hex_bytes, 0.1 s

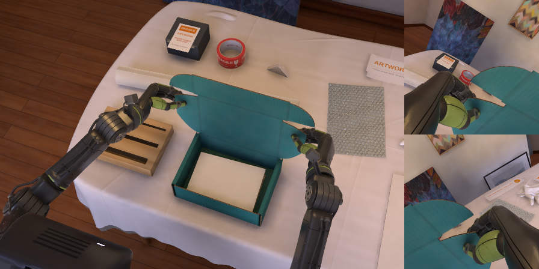R 177 1128 694, -54 42 73, 80 0 60, 1, tips 15 35 124, 21 50 124, 3 52 126, -13 57 121, -28 50 110. L -131 1127 821, 90 42 12, 14 0 -99, 1, tips 15 -36 124, 21 -50 124, 4 -53 125, -12 -57 122, -28 -50 109. Base. Camera 1353, -6 85 53, 100 7 0

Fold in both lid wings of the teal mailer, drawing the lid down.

7F27987DB7B581B834FFF8008008008008008008008008008008008008008008007F285B7D58538237E4FFF800800800800800800800800800800800800800800800800800800
